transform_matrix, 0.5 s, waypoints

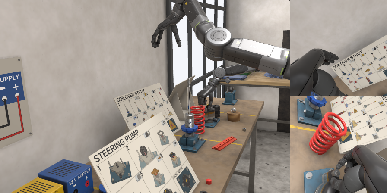R 526 -281 107, 0 0 -100, 62 79 0, 12, tips 15 28 124, 15 66 126, 6 44 74, -10 40 65, -22 39 59. L 614 47 501, 0 0 -100, -100 0 0, 96, tips 15 12 123, 21 -106 124, 4 -106 125, -13 -107 122, -28 -104 102. Base. Camera 78 1254 567, 47 -85 -23, -88 -48 -5
right matrix: -0.788 0.616 -0.002 0.526 0.616 0.788 -0.002 -0.281 0.001 -0.003 -1.000 0.107; gripper: 0.012; thumb: 0.015 0.028 0.124; index: 0.015 0.066 0.126; middle: 0.006 0.044 0.074; ring: -0.010 0.040 0.065; little: -0.022 0.039 0.059
left matrix: 0.002 -1.000 -0.001 0.614 -1.000 -0.002 0.002 0.047 -0.002 0.001 -1.000 0.501; gripper: 0.096; thumb: 0.015 0.012 0.123; index: 0.021 -0.106 0.124; middle: 0.004 -0.106 0.125; ring: -0.013 -0.107 0.122; little: -0.028 -0.104 0.102
base: 0.000 0.000 0.000

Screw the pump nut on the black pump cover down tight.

right matrix: -0.844 0.536 -0.003 0.525 0.536 0.844 0.003 -0.281 0.004 0.001 -1.000 0.107; gripper: 0.013; little: -0.021 0.039 0.060
left matrix: 0.002 -1.000 -0.004 0.614 -1.000 -0.002 0.002 0.047 -0.002 0.003 -1.000 0.502
